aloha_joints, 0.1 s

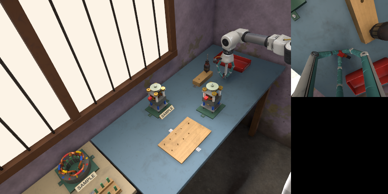R joints 96 58 -107 46 -82 77 -133, 635 -580 49, 4 -6 -100, 51 -86 7, 15, tips 0 -10 199, 14 9 200, -13 9 200. Torso joints 314. Base. Camera 95 497 1004, 59 -43 -68, -69 -71 -15
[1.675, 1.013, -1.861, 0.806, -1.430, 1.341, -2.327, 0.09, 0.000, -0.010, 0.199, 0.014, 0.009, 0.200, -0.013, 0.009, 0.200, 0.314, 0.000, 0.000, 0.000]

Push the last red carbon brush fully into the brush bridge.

[1.705, 1.029, -1.860, 0.867, -1.436, 1.385, -1.883, 0.00, 0.000, -0.005, 0.198, 0.006, 0.005, 0.198, -0.005, 0.006, 0.198, 0.314, 0.000, 0.000, 0.000]
